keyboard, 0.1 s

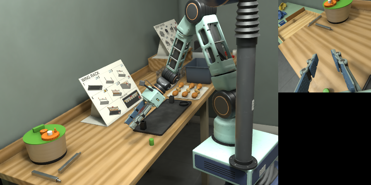R -88 587 1233, -70 64 -31, -40 0 92, 44. Base. Camera 714, -3 34 94, 100 9 0

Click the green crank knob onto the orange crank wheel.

> d21 f8 w2 e1
